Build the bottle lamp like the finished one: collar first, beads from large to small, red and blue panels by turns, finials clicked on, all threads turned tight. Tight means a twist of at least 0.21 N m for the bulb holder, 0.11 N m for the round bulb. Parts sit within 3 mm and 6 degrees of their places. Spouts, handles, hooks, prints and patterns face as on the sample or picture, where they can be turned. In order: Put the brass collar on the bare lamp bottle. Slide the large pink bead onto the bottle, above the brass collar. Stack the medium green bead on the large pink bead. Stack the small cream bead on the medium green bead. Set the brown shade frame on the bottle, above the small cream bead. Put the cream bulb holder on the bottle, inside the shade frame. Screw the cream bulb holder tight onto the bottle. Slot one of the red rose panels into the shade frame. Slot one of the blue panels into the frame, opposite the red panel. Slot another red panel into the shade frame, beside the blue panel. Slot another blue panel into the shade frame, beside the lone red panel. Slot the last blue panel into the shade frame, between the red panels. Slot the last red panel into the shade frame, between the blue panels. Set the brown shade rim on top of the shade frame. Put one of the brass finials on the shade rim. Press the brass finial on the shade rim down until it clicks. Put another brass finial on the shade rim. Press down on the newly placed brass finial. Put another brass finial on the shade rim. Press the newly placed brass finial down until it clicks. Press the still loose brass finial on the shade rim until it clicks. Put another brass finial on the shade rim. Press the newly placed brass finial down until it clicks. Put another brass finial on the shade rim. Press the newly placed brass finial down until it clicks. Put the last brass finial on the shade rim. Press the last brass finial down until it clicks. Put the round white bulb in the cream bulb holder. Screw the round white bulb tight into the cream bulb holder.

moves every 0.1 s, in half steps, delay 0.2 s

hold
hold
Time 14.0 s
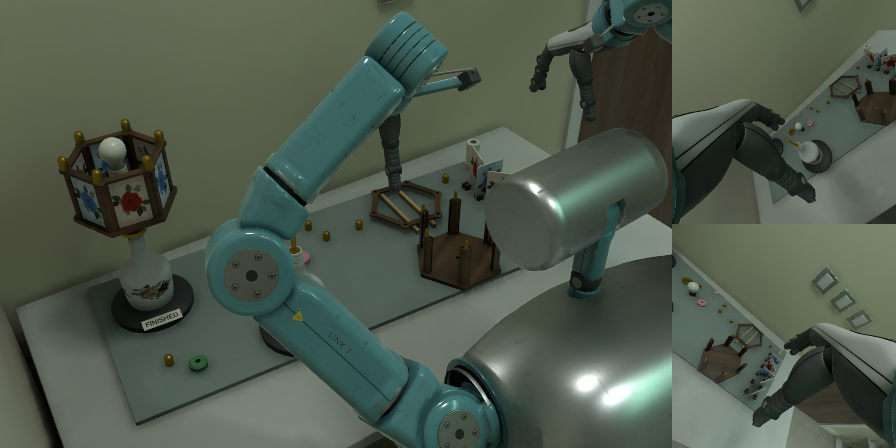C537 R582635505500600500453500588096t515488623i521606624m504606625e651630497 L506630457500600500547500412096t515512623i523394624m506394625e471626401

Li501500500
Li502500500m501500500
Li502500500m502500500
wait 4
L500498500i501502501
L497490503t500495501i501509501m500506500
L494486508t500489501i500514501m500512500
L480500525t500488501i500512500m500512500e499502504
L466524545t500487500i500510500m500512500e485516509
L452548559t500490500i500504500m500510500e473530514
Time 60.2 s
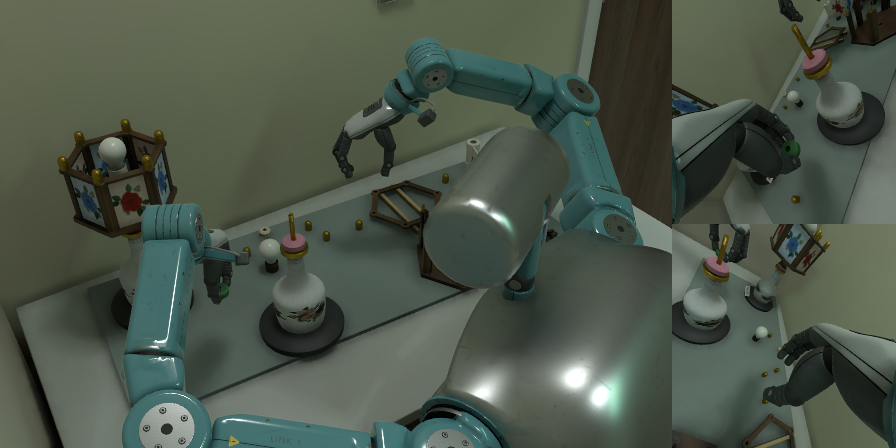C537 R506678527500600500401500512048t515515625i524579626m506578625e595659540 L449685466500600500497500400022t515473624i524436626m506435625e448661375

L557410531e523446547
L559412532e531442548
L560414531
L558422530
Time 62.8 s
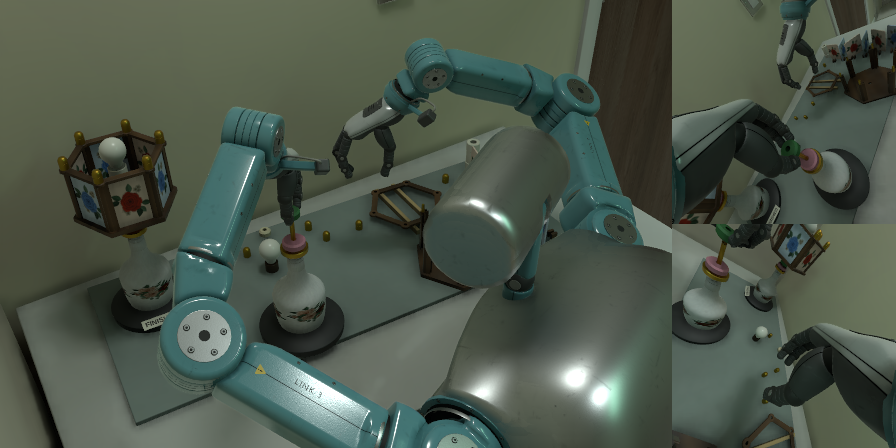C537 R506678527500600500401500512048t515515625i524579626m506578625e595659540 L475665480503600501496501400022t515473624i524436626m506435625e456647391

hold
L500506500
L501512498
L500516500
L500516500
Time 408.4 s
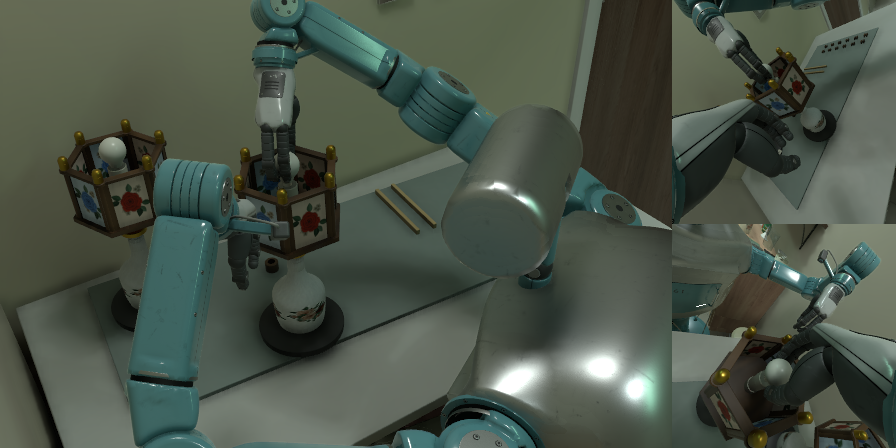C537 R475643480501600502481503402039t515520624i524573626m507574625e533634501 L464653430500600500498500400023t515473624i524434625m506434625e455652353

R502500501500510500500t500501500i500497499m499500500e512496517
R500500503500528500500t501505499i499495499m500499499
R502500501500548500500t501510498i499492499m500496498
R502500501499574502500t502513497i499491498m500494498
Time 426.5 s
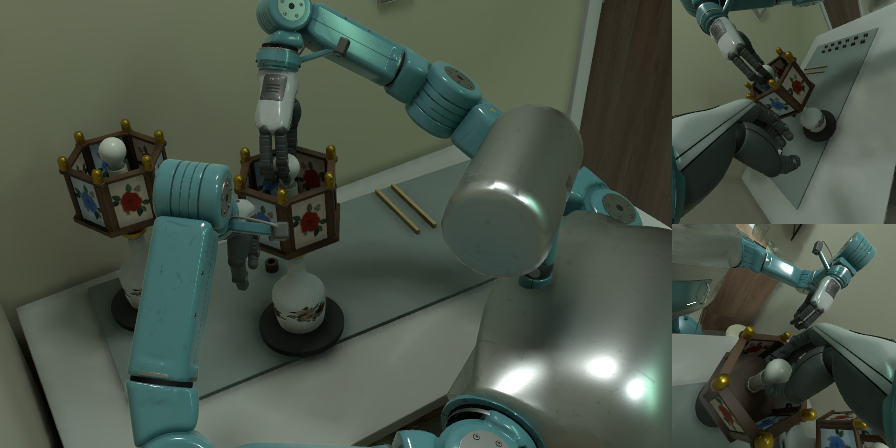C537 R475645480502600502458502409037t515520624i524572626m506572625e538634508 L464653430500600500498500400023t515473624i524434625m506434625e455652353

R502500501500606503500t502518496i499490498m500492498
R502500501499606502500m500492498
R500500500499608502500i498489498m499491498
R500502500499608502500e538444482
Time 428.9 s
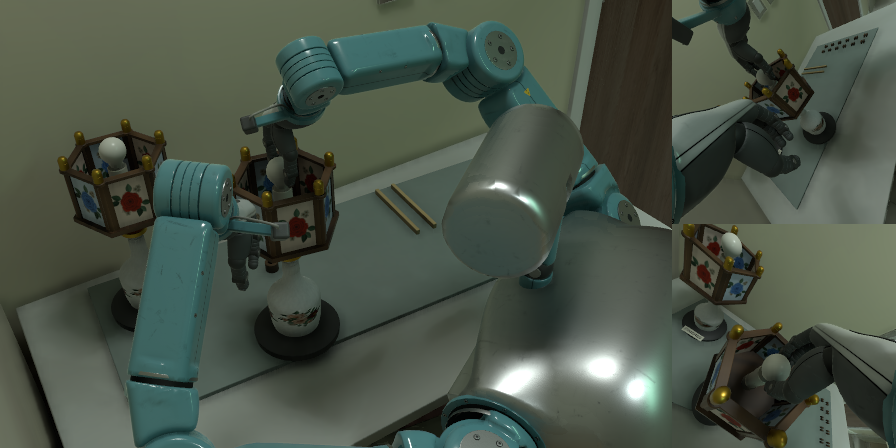C537 R475646479501600498464502593029t520523624i524570625m506565623e547613492 L464653430500600500498500400023t515473624i524434625m506434625e455652353

hold
hold
hold
Rt501516497i498491498
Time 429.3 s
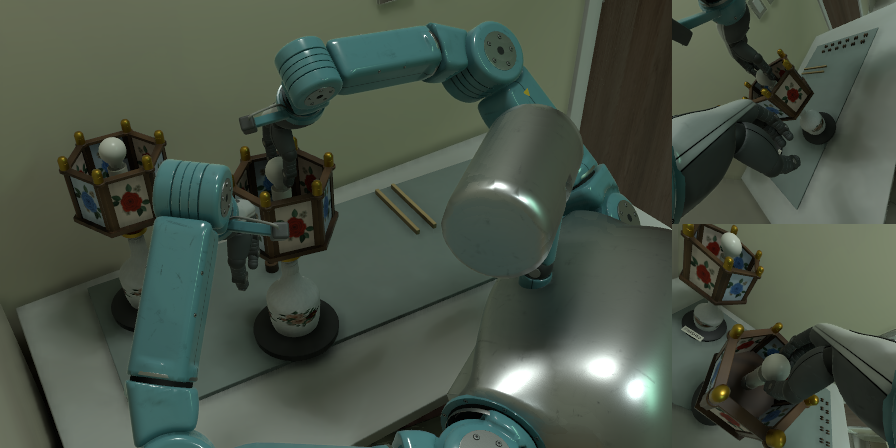C537 R475646479501600498464502593029t519523624i524570625m506564623e547613492 L464653430500600500498500400023t515473624i524434625m506434625e455652353

hold
hold
R501496506499506502500
R501496506499516502500t500516496
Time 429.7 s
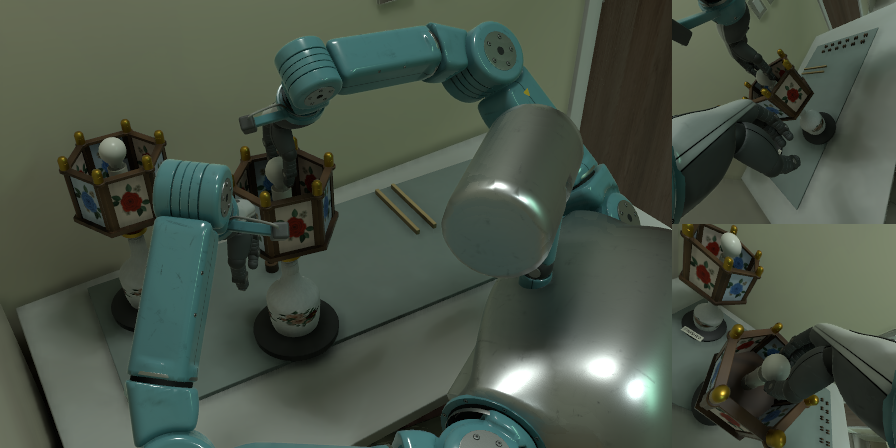C537 R475646479501600498464502593029t519523624i524570625m506564623e547613491 L464653430500600500498500400023t515473624i524434625m506434625e455652353

R502496504500522500500
R500496503500522500500
R500498503500522500500
R501496506499522502500
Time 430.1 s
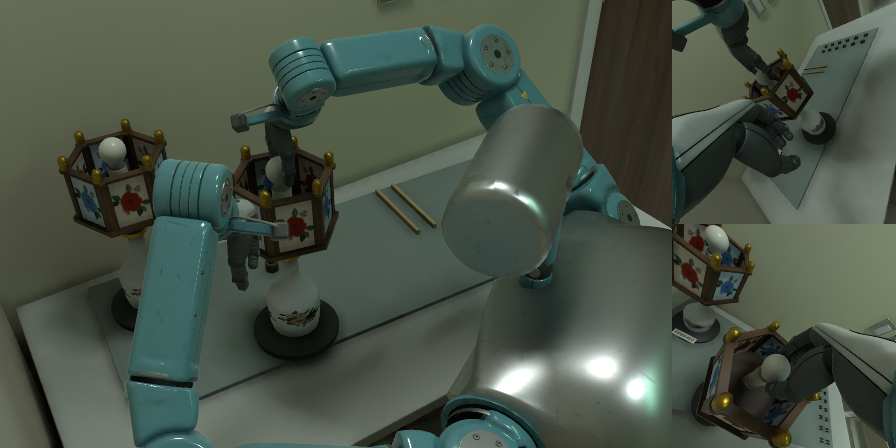C537 R475646479500600498477502597028t516523624i524570625m506564623e545613488 L464653430500600500498500400023t515473624i524434625m506434625e455652353

R501496506499516502500
hold
hold
hold
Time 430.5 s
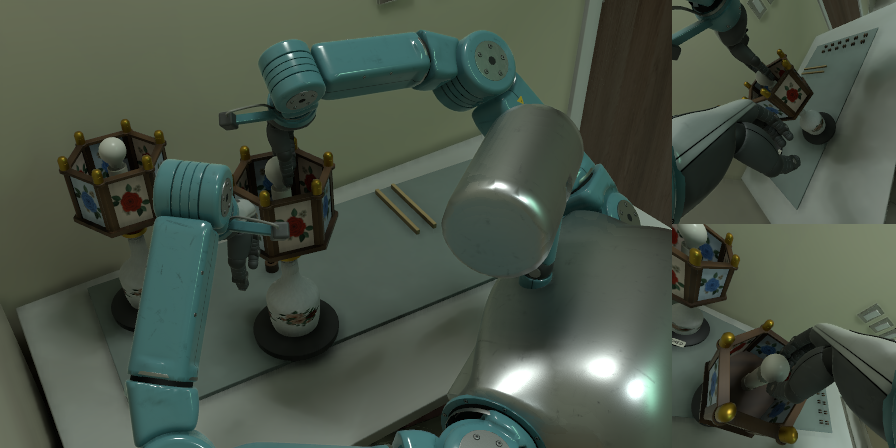C537 R475646479499600498488502599027t515524624i523569625m506564623e543613486 L464653430500600500498500400023t515473624i524434625m506434625e455652353

hold
Rt502510498i500495499
Rt501502500i500499500
Rt500499500i500501500m500501500
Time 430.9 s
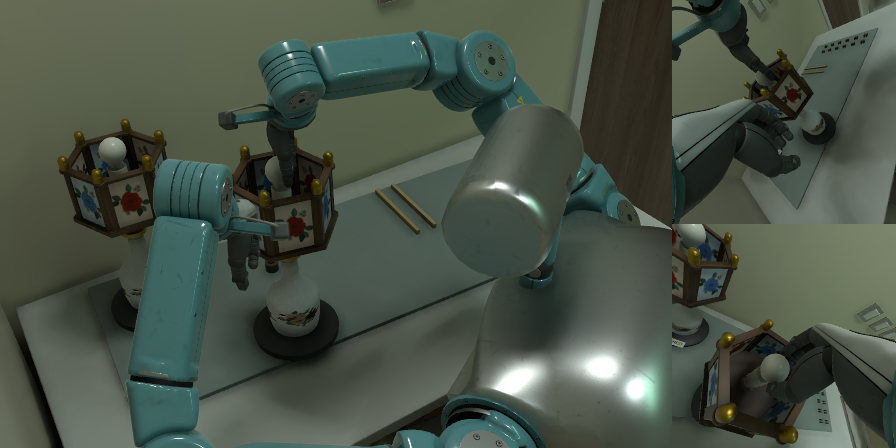C537 R475646479500600498488502599028t515524624i524569625m506564623e543613486 L464653430500600500498500400023t515473624i524434625m506434625e455652353

Ri500502500m500502500
R497498503498500499500t500501499i500503500m500503500
R499500502t501501499i500503500m500503500
Rt501497500i500507500m500509501
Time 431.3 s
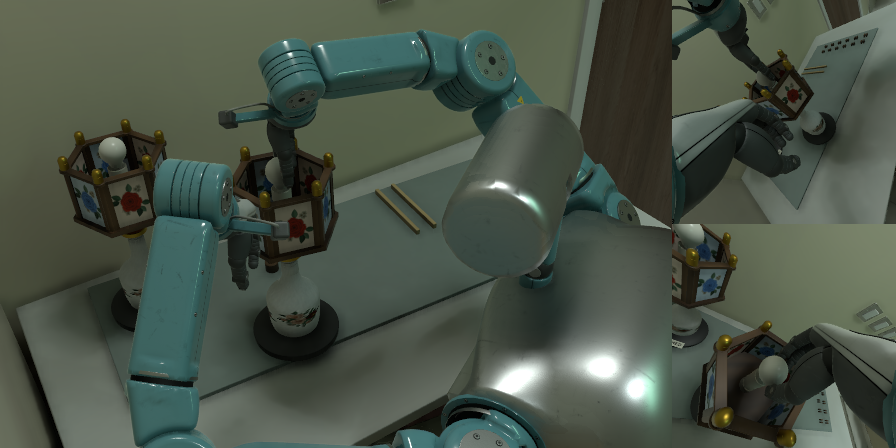C537 R475646480500600498488502599035t514518625i524571625m506566623e543613486 L464653431500600500498500400023t515473624i524434625m506434625e455652353

Rt501493500i500509500m500512502
Rt501493500m500511502
Rt500496500
R498500499500500500500t500501500m501503500
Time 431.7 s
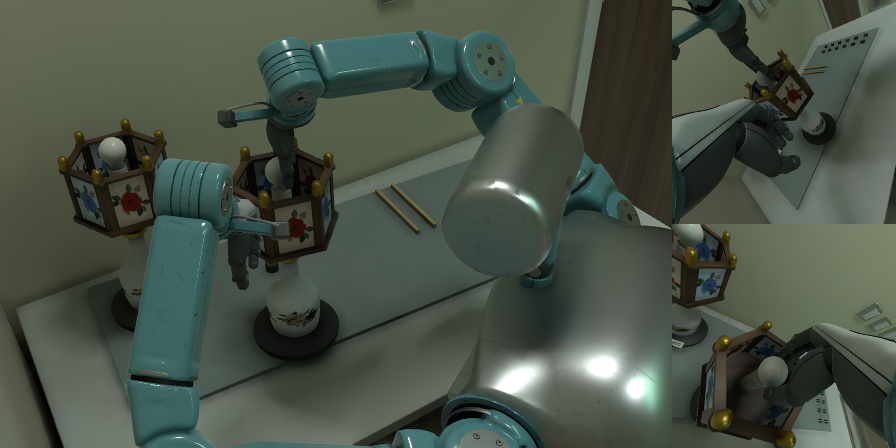C537 R475646480500600498488502599051t515512624i524580625m506577625e543614486 L464653431500600500498500400023t515473624i524434625m506434625e455652353

Rt500502500
hold
hold
hold
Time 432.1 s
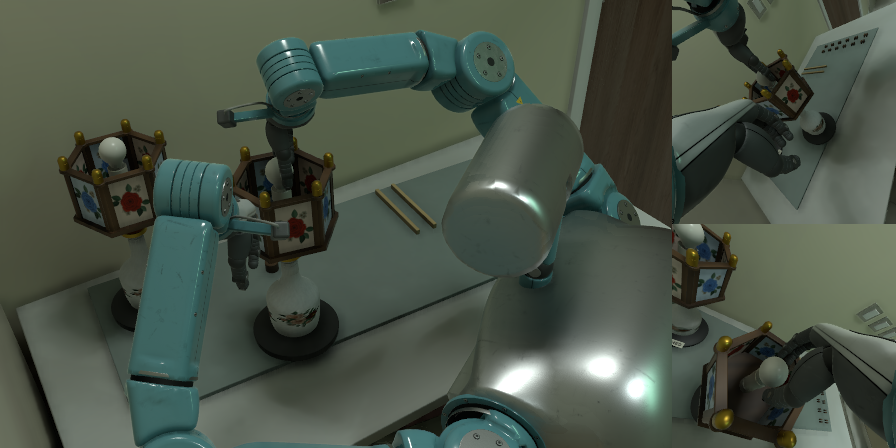C537 R475646480500600498488502599052t515513624i524581625m507580625e543614486 L464653430500600500498500400023t515473624i524434625m506434625e455652353

R500500500500496500500t500501500i500499500
R500498500500494500500t500506500i500497500m500497500
R500498500500488500500t500502500i500498500m500498500
R498498499500480500500t500506500i500497500m500497500
R497498497502474501500t500499500i500499500m499500500
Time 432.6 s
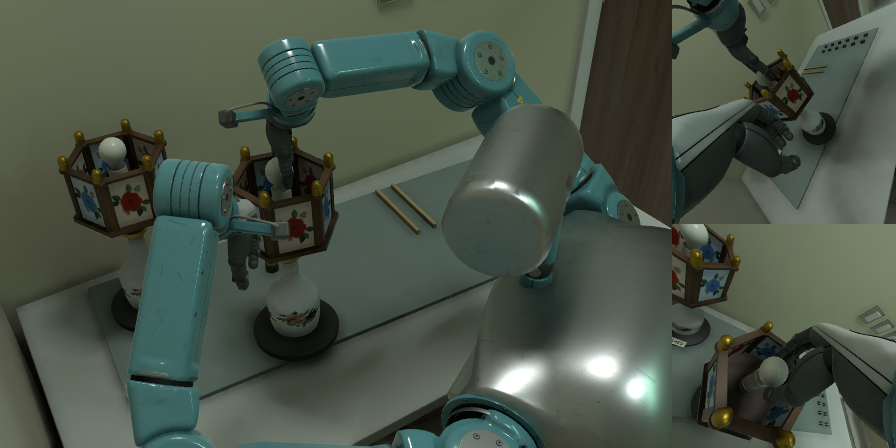C537 R475646479500600498483502599047t515516624i524579625m507578625e543613487 L464653430500600500498500400023t515473624i524434625m506434625e455652353

R495496496502468501500i500501500
R495496496500466500500i500501500m500501500e518494520
R497498497500464500500
R497496497500464500500
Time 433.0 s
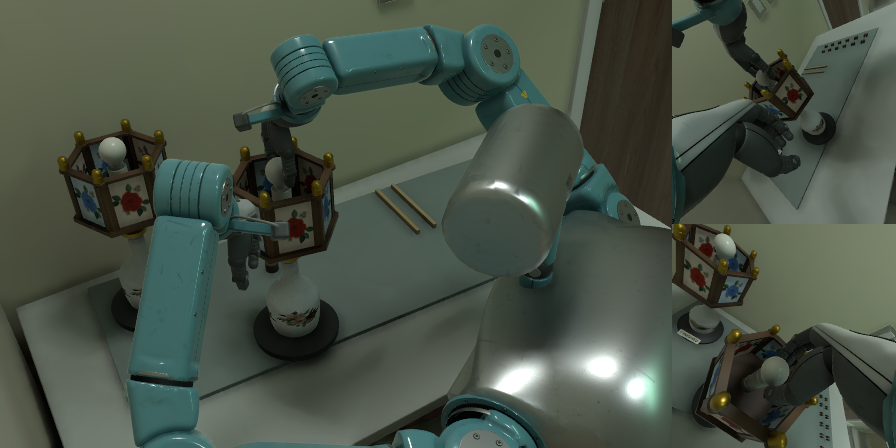C537 R474645479500600499462501593048t515515624i524578625m506578625e546613491 L464653431500600500498500400023t515473624i524434625m506434625e455652353

R495496496500464500500
R495498496502466501500
R497498497502468501500
R497498497500472500500
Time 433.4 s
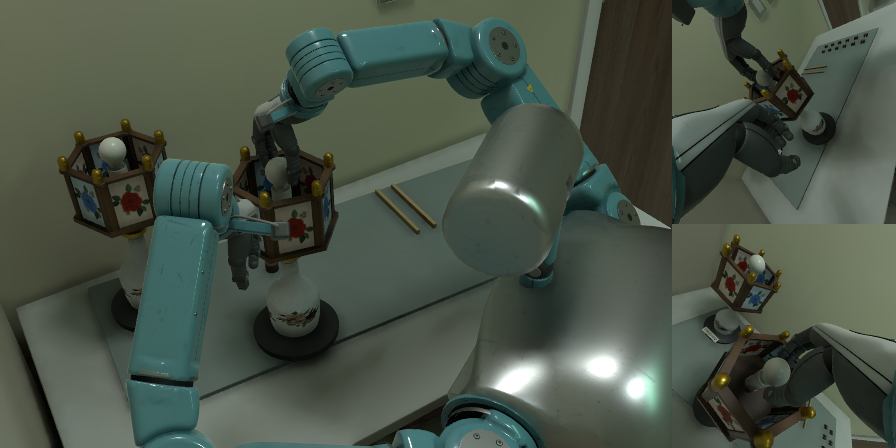C537 R473644478500600500437500578048t515515624i524578625m506578625e549613496 L464653430500600500498500400023t515473624i524434625m506434625e455652353

R496498499500476500500
R497498500500484500500
R500498500500492500500
R500500497500496500500
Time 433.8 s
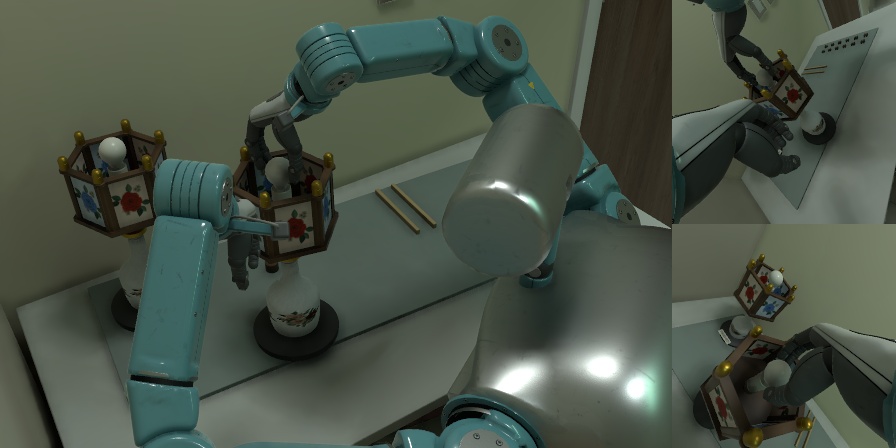C537 R473644478500600500426500568048t515515624i524578625m506578625e550614500 L464653431500600500498500400023t515473624i524434625m506434625e455652353

hold
R500500500
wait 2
Rt500505500i500495500m500495500
hold
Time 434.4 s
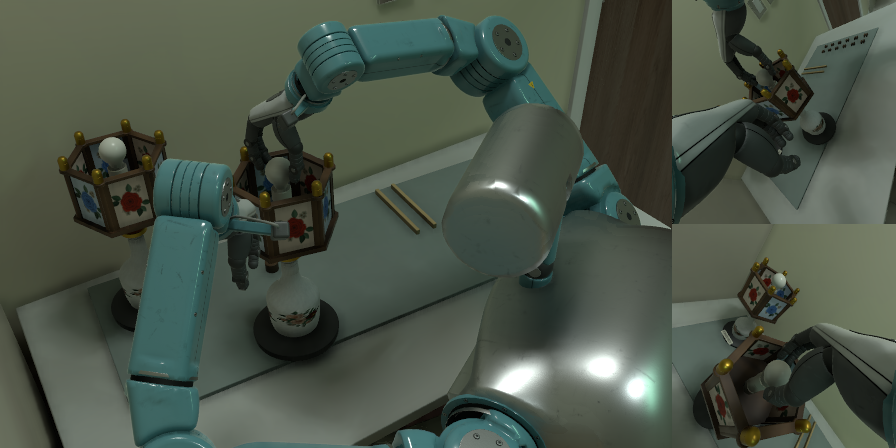C537 R473644478500600500426500567048t515515624i524578625m506578625e551615501 L464653430500600500498500400023t515473624i524434625m506434625e455652353

Rt500505500i500495500m500495500
Rt500504500i500495500m500496500
Rt500504500i500495500m500496500
Rt500499500i500495500m500495500
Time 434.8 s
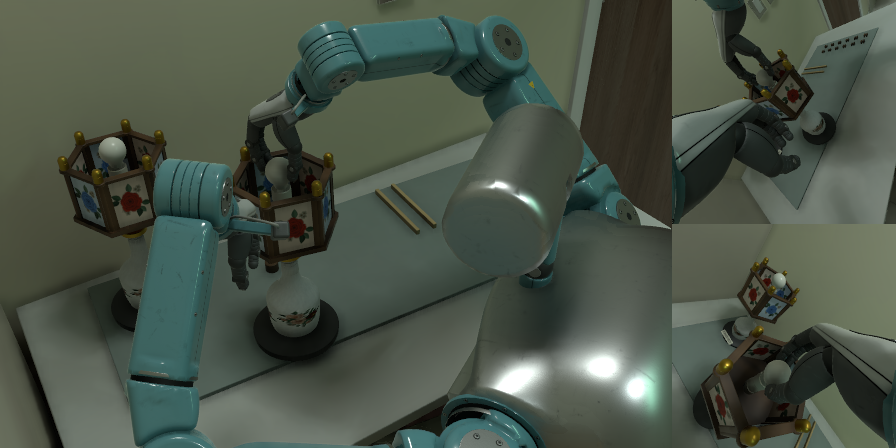C537 R473644478500600500426500567036t515520625i524572626m506572625e551615501 L464653430500600500498500400023t515473624i524434625m506434625e455652353

Rt500504499i500498499m500499499
Rt501512498i499496499m500497499
Rt501519496i499493498m500494498
Rt501518496i499492498m500492498
Rt501518496i499490498m500491498
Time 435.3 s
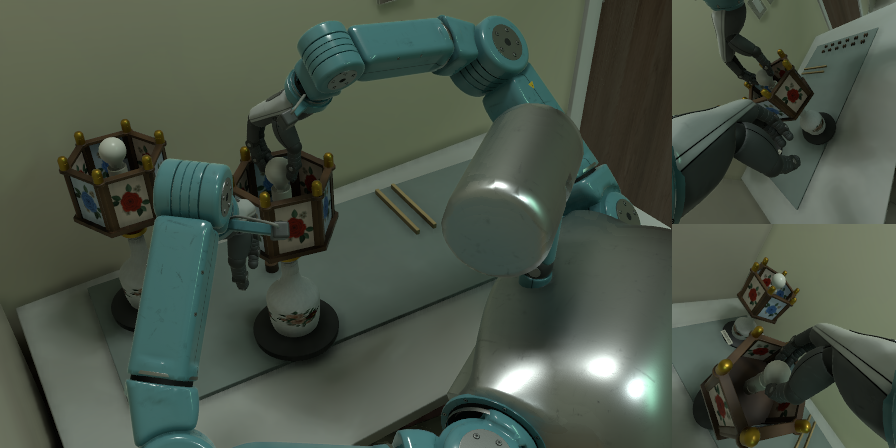C537 R473644478500600500426500567034t515522624i524571625m506571625e551615500 L464653430500600500498500400023t515473624i524434625m506434625e455652353

Rm499491497
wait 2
R500502500500504500500
R500504500500508500500
R500506500500516500500
R500506500500522500500e495492478
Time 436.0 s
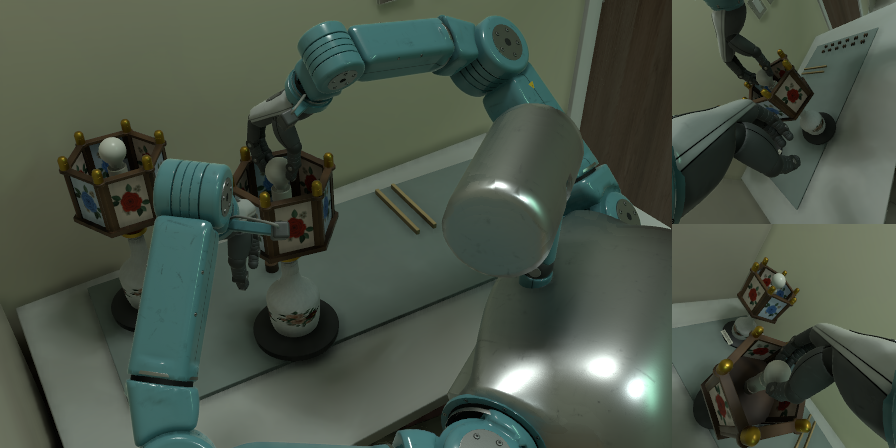C537 R473644478500600500428500569032t515523624i524570625m506570625e550614500 L464653430500600500498500400023t515473624i524434625m506434625e455652353

R500506500500526500500
R502506501501524498500t505518496
R500506503501516498500
hold
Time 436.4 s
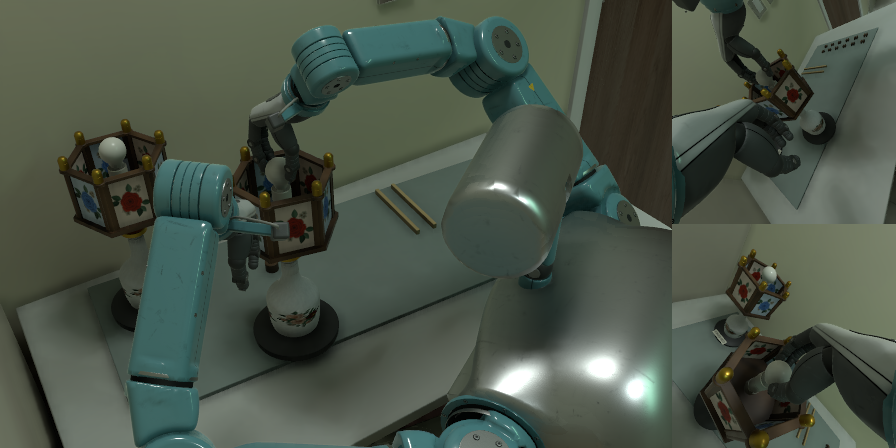C537 R473644477499600500439500579032t511523624i525569625m506571625e549613495 L464653430500600500498500400023t515473624i524434625m506434625e455652353

R502506504498504499500t509518496i498491498
R503506503498504499500
hold
R502506501
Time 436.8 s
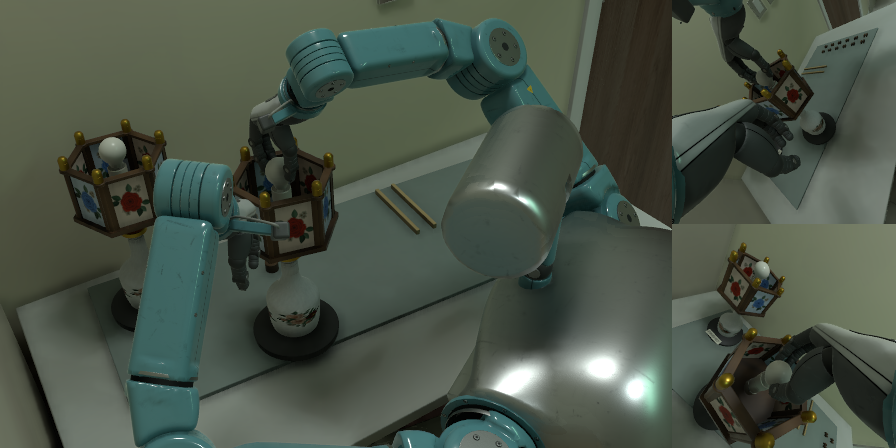C537 R473644478500600500441500581032t511523624i525569625m506571625e548613495 L464653430500600500498500400023t515473624i524434625m506434625e455652353

Rt510518496
hold
Rt511518496
Rt506509499i499495499m500495499
Rt499500500i500499500m500499500
Rt499499500i500501500m500501500
Rt500499500i500502500m500502500
Rt501498500i499502500m500502500
Rt500498500i499503500m500502500
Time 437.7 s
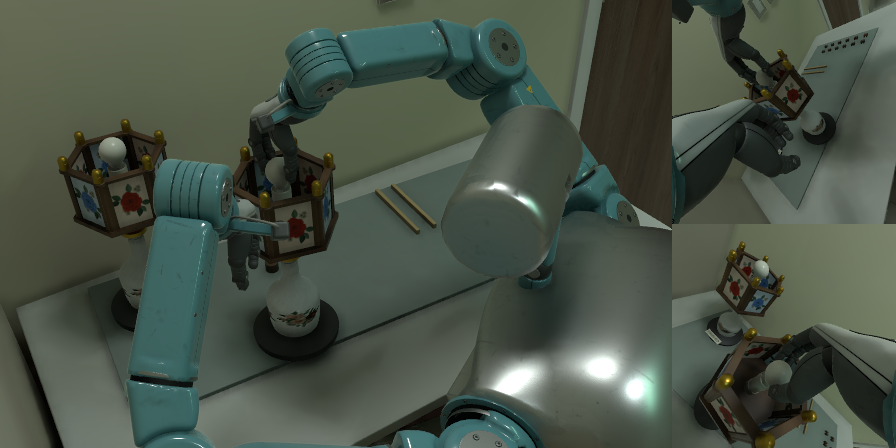C537 R473644478500600500442500582037t511521624i525572625m506573625e548613495 L464653430500600500498500400023t515473624i524434625m506434625e455652353

Rt502491500i499510500m500509500
Rt503492500i499510500
Ri499506500m500504500
Rt502499500i500501500
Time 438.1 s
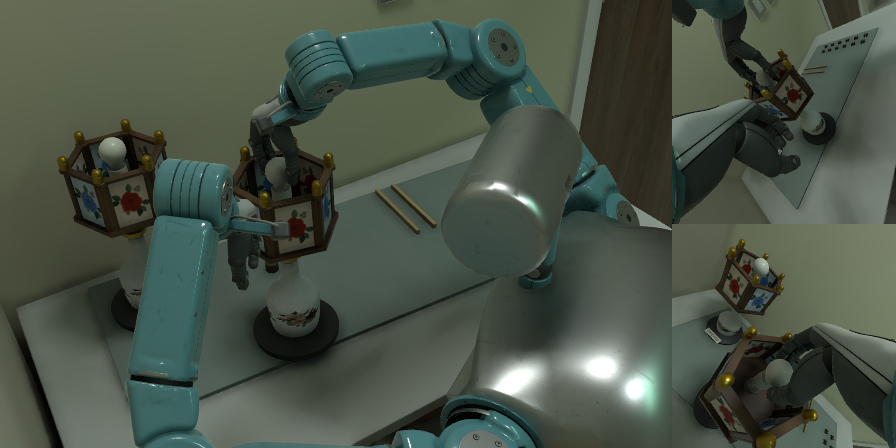C537 R473645478500600500443500582051t513514624i524580626m506581625e548613495 L464653430500600500498500400023t515473624i524434625m506434625e455652353

Ri500499500
hold
Rt501500500
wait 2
R500488500
R500474500
R500452500
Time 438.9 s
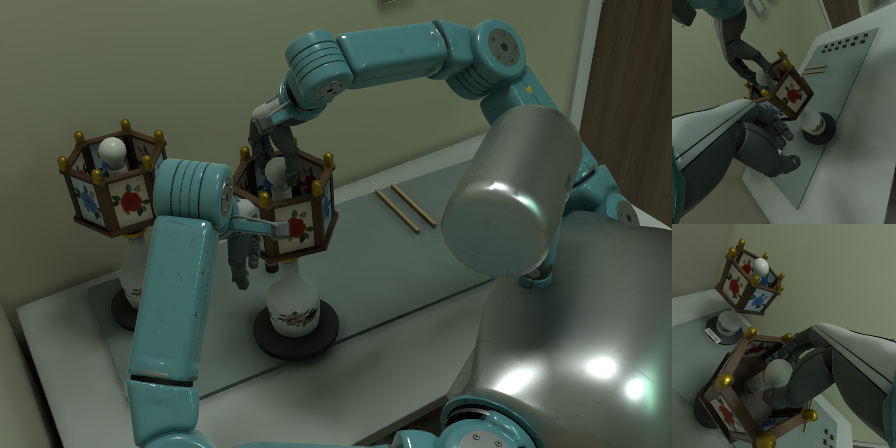C537 R473644478500600500443500582053t515513624i524581626m506581625e548613494 L464653430500600500498500400023t515473624i524434625m506434625e455652353

R503436500500498500500
R523434498500488500500
R548442495500476500500e543476514
R566460495500468500500e561480539
